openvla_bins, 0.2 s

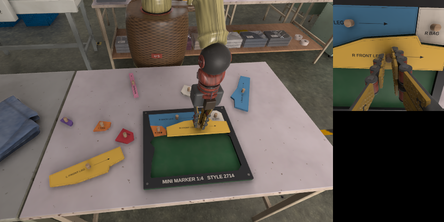R 125 46 678, -1 66 75, 99 -11 11, 11. Base. Camera 1401, 1 -65 -76

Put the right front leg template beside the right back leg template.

128 130 131 129 128 126 0 128 128 128
